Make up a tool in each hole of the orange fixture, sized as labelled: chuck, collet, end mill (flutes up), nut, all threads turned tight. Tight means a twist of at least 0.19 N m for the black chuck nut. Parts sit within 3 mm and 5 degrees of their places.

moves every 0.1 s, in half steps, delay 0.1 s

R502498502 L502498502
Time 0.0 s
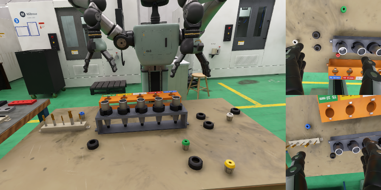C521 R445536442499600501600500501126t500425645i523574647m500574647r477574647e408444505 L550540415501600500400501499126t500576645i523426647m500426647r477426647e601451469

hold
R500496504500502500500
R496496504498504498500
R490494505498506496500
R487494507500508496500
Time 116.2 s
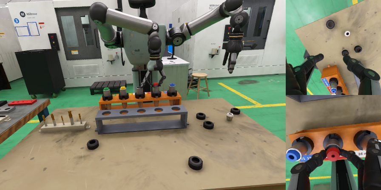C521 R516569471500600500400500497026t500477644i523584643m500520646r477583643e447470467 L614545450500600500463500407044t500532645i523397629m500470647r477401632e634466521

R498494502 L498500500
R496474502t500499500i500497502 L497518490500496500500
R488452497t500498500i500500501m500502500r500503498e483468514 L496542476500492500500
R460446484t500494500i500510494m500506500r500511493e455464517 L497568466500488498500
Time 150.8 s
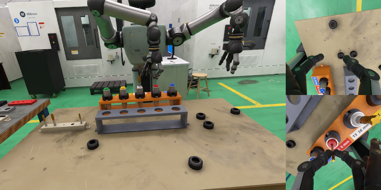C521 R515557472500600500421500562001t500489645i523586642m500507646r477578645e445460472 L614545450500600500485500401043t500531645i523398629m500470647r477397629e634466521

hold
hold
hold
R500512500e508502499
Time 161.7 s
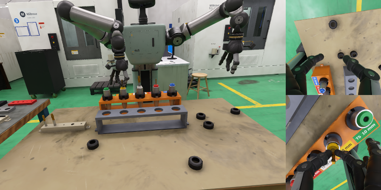C521 R466565469500600501422499562003t500488645i523578645m500509646r477578645e400463483 L614545450500600500485500401043t500531645i523398629m500470647r477397629e634466521

hold
R498500502t500503499m500495498
Rt500501500m500499500
Rt500499500m500501500
R498496502e500494504
R498474502t500499500m500501500e497482512
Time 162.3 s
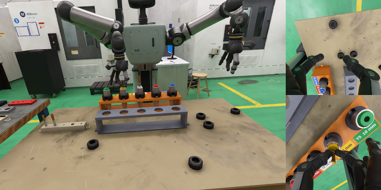C521 R466566469500600501422499562005t500488645i523578645m500510647r477578645e400464483 L614545450500600500485500401043t500531645i523398629m500470647r477397629e634466521

R494450501t500499500m500501500e490474523
R479438496500502500500t500495500i500502499m500505500r500502499e477476532
R460440486500504500500t500494500i500513493m500507500r500512494e466482540
R433464473500506500500i500517490r500517490e452500541
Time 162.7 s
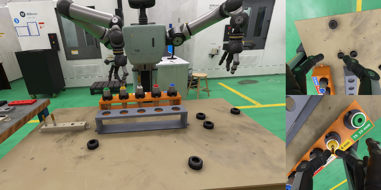C521 R465557468500600500422499563009t500485645i523579645m500512647r477578645e397459488 L614546450500600500485500401043t500531645i523398629m500470647r477397629e634466521

R412494461500508500500i500517489r500516490e445520536
R403510457500510500500r500512491e447528531
R401512456500510500500i500507494r500508493e453528529
R403514457500510500500i500505496r500505496e458528526
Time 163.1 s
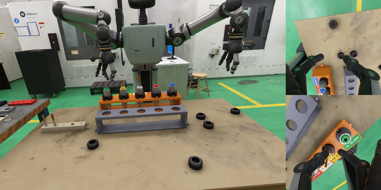C521 R448553460500600501426500567019t500481645i523598634m500518647r477597634e386462497 L614545450500600500485500401043t500531645i523398629m500470647r477397629e634466521

R405516459498510502500r500503497
R405516459498510502500i500503497
R407516459498508502500r500501499
R405518459498508502500
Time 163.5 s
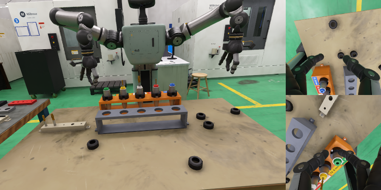C521 R427557451501600501431500572020t500480645i523602630m500518647r477601630e377468503 L614545450500600500485500401043t500531645i523398629m500470647r477397629e634466521

R405518459498510500500e489516507
R405520459500510500500
R405520459498510502500
R407520459498510502500
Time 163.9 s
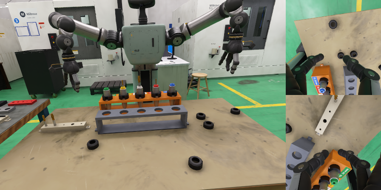C521 R406561441501600501436500577020t500480645i523602629m500518647r477603629e373473505 L614545450500600500485500401043t500531645i523398629m500470647r477397629e634466521

R409522459498510502500
R411526459498508502500
R409528459498508500500
R414532460498510500500
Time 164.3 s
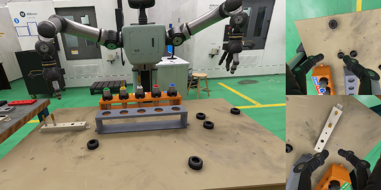C521 R386567432501600501442500581020t500480645i523602629m500518647r477603629e374476502 L614545450500600500485500401043t500531645i523398629m500470647r477397629e634466521

R422538466498510502500
R443540476500508502500e513536469
R467536487e506540477
R485522495
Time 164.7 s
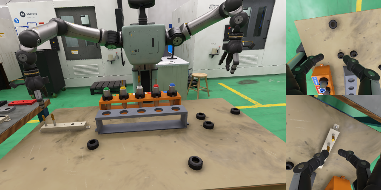C521 R369575424501600501447500585020t500480645i523602629m500518647r477603629e377482495 L614545450500600500485500401043t500531645i523398629m500470647r477397629e634466521

R498504500498502502500
hold
hold
hold
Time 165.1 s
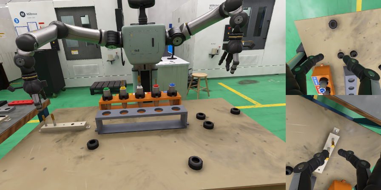C521 R367578424500600501448499586020t500480645i523602629m500518647r477603629e376485494 L614545450500600500485500401043t500531645i523398629m500470647r477397629e634466521

R500500502
R502500502
R502500502
hold
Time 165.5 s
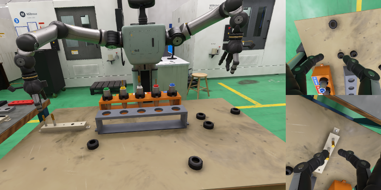C521 R368578423500600501448499586020t500480645i523602629m500518647r477603629e376485494 L614545450500600500485500401043t500531645i523398629m500470647r477397629e634466521

hold
R502518502
R502540502498500498500
R500554502e497538492
R500556502e499538492
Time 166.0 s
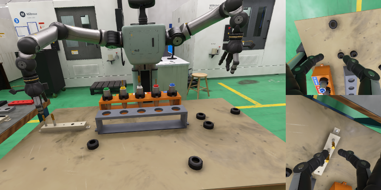C521 R368583423500600500448500586020t500480645i523602629m500518647r477603629e376487494 L614545450500600500485500401043t500531645i523398629m500470647r477397629e634466521

R500548502e503530490
R500534502e503524492
R502526502e501524494
R500520504e503520494
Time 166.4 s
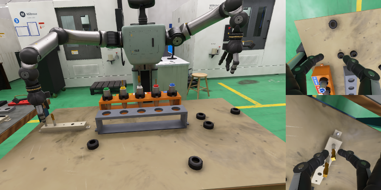C521 R368593423501600500448500586020t500480645i523602629m500518647r477603629e376494493 L614545450500600500485500401043t500531645i523398629m500470647r477397629e634466521

R500510502e502512496
hold
hold
hold
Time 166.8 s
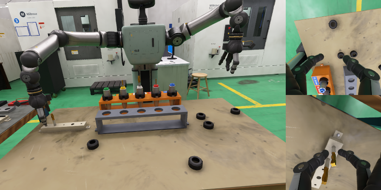C521 R368596423501600500448501585020t500480645i523602629m500518647r477603629e376497493 L614545450500600500485500401043t500531645i523398629m500470647r477397629e634466521

hold
hold
hold
R500496502
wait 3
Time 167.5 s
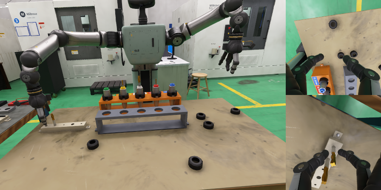C521 R368596423501600500448501585020t500480645i523602629m500518647r477603629e375497493 L614545450500600500485500401043t500531645i523398629m500470647r477397629e634466521

Rt500504500m500496500
Rt500506500m500495500
Rm500495500
Rt500506500m500495500
Rt500506500m500495500
Rt500506500m500494500
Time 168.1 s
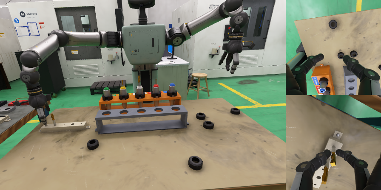C521 R368596423501600500448501585009t500486645i523602629m500513647r477603629e376497493 L614545450500600500485500401043t500531645i523398629m500470647r477397629e634466521

Rt500502499m500495498r500499501
Rt500505497i500495504m500490495r500496504
R500484502t500506496i500494505m500489494r500494505
R500458502t500508496i500494505m500488495r500494505
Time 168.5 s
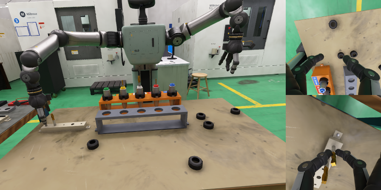C521 R368596423501600500448501585006t500488646i523601630m500511647r477602630e376497493 L614545450500600500485500401043t500531645i523398629m500470647r477397629e634466521

R505430506t500508497i500494505m500489496r500494505
R515408511i500493505r500494505
R532402521i500493505r500493505
R554414535i500493504
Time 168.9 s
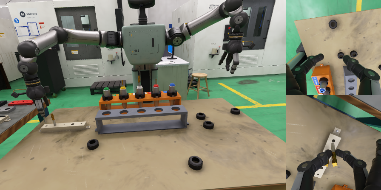C521 R369583424501600499448501586005t500488645i523594636m500511647r477595636e374491496 L614545450500600500485500401043t500531645i523398629m500470647r477397629e634466521

R573434545502502500500i500493504e487462533
R586452552i500493504r500496503e491464529
R592462557i500493504r500495503e493468527
R592468559i500493503r500497502e496474521
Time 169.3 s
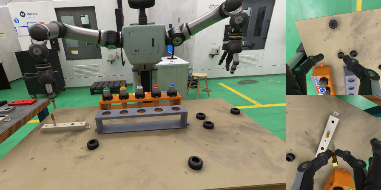C521 R384568432500600499449501586005t500489645i523585642m500511647r477589640e370483504 L614545450500600500485500401043t500531645i523398629m500470647r477397629e634466521

R592468557e502470516
R592468555e505472508
R592468555502502498500e510466503
R594468557e516460500
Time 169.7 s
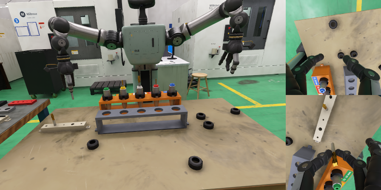C521 R401562443500600499449501586005t500489645i523578645m500511647r477586642e369477509 L614545450500600500485500401043t500531645i523398629m500470647r477397629e634466521

R594468557e519464494
R594468557e523458492
R594470557e531450489
R592474557e535456484
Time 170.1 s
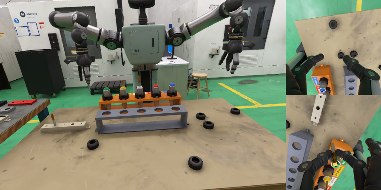C521 R424554457500600499450501587005t500489645i523578645m500511647r477586642e373469509 L614545450500600500485500401043t500531645i523398629m500470647r477397629e634466521

R579488550502502498500e530470481
R558508534
R534514521
hold
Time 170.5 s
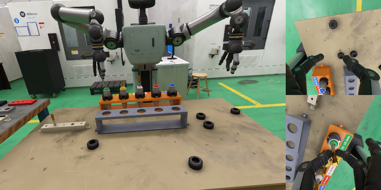C521 R440552467500600499451501587005t500489645i523578645m500511647r477586642e379462505 L614545450500600500485500401043t500531645i523398629m500470647r477397629e634466521

hold
hold
hold
R498508504
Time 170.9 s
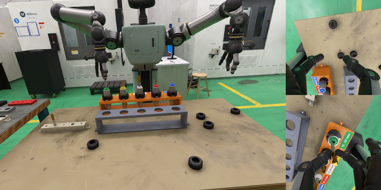C521 R442553467501600500451500587005t500489645i523578645m500511647r477586642e380462505 L614545450500600500485500401043t500531645i523398629m500470647r477397629e634466521

R497516506
R496514504
R498510502
R500510502
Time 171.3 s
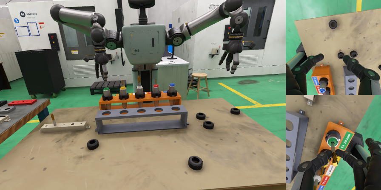C521 R441555468501600500451500587005t500489645i523578645m500511647r477586642e379463504 L614545450500600500485500401043t500531645i523398629m500470647r477397629e634466521

R500508502500500502500
R498504502
hold
Rt500506498m500488495
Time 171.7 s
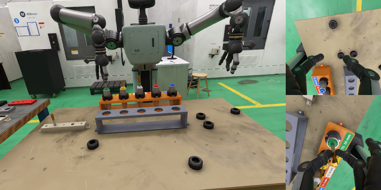C521 R441557468500600500451500587005t500489645i523578645m500511647r477586642e380464503 L614545450500600500485500401043t500531645i523398629m500470647r477397629e634466521

hold
hold
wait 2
R498500504
hold
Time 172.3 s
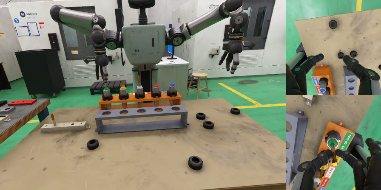C521 R441557468500600500451500587005t500488645i523578645m500511647r477586642e380464503 L614545450500600500485500401043t500531645i523398629m500470647r477397629e634466521

hold
hold
R500512498
R502524496
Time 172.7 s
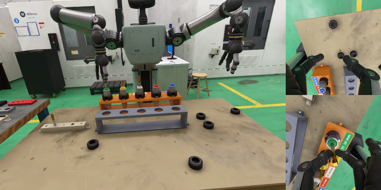C521 R441557468500600500451500587005t500488645i523578645m500511647r477586642e379464503 L614545450500600500485500401043t500531645i523398629m500470647r477397629e634466521

R502530498
R500530500
R498524502
R498516504
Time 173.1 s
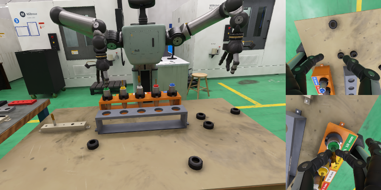C521 R442564467500600501451499587005t500488645i523578645m500511647r477586642e380467500 L614545450500600500485500401043t500531645i523398629m500470647r477397629e634466521

R500508502
R500502502
hold
hold
Rt500503499m500494498
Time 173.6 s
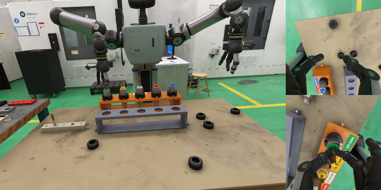C521 R442566467500600500451500587005t500488645i523578645m500511647r477586642e380468499 L614545450500600500485500401043t500531645i523398629m500470647r477397629e634466521

Rt500499500m500499500
Rm500501500
R498496502
R498474502t500499500m500501500
R496448500t500499500i500502499m500501500r500501499e500474520
R483432492t500495500i500503499m500505500r500502499e495472531
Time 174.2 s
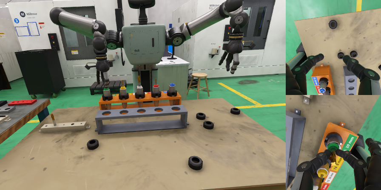C521 R442564467500600500451500587008t500486645i523578645m500512647r477586642e380467500 L614545450500600500485500401043t500531645i523398629m500470647r477397629e634466521

R466434479t500493500i500513493m500507500r500509494e489482531
R440466462i500517490m500505500r500509493e482502524
R418502446i500516490r500506495e477520514
R409520439t500499499i500512492r500504497e481528506
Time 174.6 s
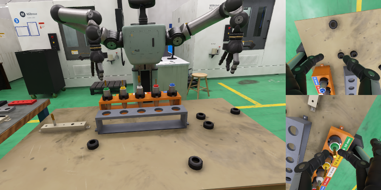C521 R434552462500600500451500587020t500481646i523589639m500518647r477593637e377464507 L614545451500600500485500401043t500531645i523398629m500470647r477397629e634466521

R410524441i500507494r500505496e486524501
R412526443e492520497
R410528443i500503497r500504497e495518490
R412530441i500502498r500504497e500516484
